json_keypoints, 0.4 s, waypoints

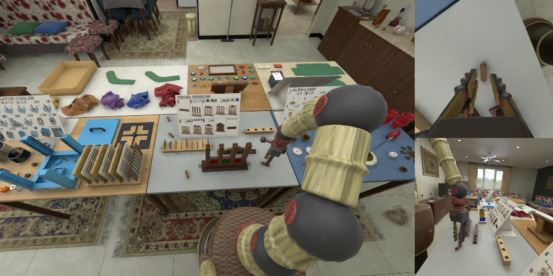R 451 -171 63, 0 0 -100, -91 40 0, 28. Base. Camera 2 193 916, 58 1 -81, 1 -100 0
{"arm": {"points": [450.9, -171.3, 182.5, 472.5, -181.2, 62.4, 428.6, -161.8, 62.6]}, "base": [0.0, 0.0, 0.000]}

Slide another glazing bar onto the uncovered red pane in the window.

{"arm": {"points": [451.8, -171.1, 143.4, 473.6, -181.5, 23.4, 429.8, -161.7, 23.4]}, "base": [0.0, 0.1, 0.000]}
